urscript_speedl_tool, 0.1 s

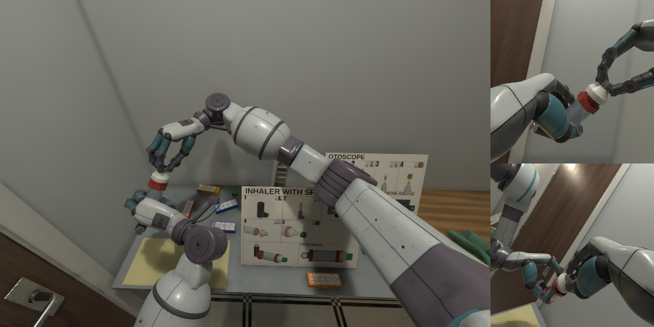R -242 374 431, -45 79 -43, -59 -62 -52, 11, tips 22 43 153, 34 75 155, 8 73 154. L -290 466 374, -50 47 73, 80 56 19, 40, tips 25 -26 153, 34 -86 155, 9 -85 155. Base. Camera 737, 0 65 76, 100 0 0

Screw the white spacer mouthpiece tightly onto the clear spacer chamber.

speedl(in_tool([0.004, 0.002, 0.022, -0.03, -0.04, -0.01]), a=5) # right
rq_move(255) # right
set_thumb([0.000, 0.000, 0.000]) # right
set_index([0.000, 0.000, 0.000]) # right
set_middle([0.000, 0.000, 0.000]) # right
speedl(in_tool([0.000, 0.000, 0.000, 0.00, 0.00, 0.00]), a=5) # left
rq_move(201) # left
set_thumb([0.000, 0.000, 0.000]) # left
set_index([0.000, 0.000, 0.000]) # left
set_middle([0.000, 0.000, 0.000]) # left
set_base([0.000, 0.000, 0.00])
